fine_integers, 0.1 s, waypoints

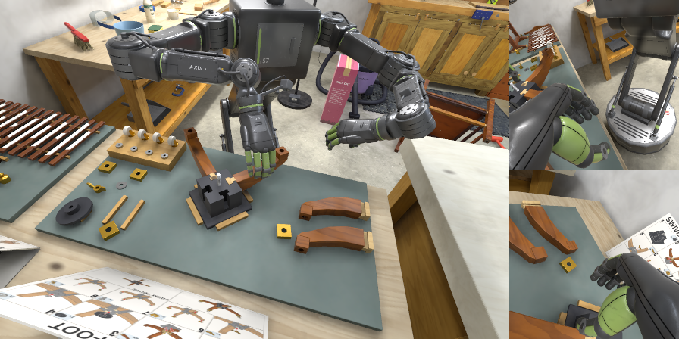R 498 -172 941, -1 1 -100, 100 6 -1, 60, tips 15 9 124, 21 84 125, 4 84 126, -12 85 122, -28 86 109. L 452 110 931, -35 17 -92, 58 81 -7, 44, tips 15 -17 124, 21 -77 125, 4 -76 126, -12 -77 122, -27 -78 109. Base. Camera 922 -345 1385, -65 24 -72, 28 96 7
49807,-17218,94104,-21372,-22803,19,5951,1471,926,12444,2081,8399,12543,413,8356,12560,-1244,8472,12204,-2791,8643,10938,45179,10997,93135,-8641,-26079,-786,4420,1515,-1720,12408,2088,-7656,12546,378,-7623,12556,-1202,-7691,12195,-2737,-7827,10871,0,0,0

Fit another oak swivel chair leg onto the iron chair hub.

49798,-17169,94114,-21301,-22976,-90,6011,1455,931,12447,2077,8416,12543,418,8440,12565,-1241,8489,12205,-2810,8697,10868,45372,10942,92935,-8364,-26220,-755,4838,1507,-1170,12405,2090,-8200,12546,376,-8170,12558,-1200,-8244,12193,-2742,-8385,10871,3,-12,13
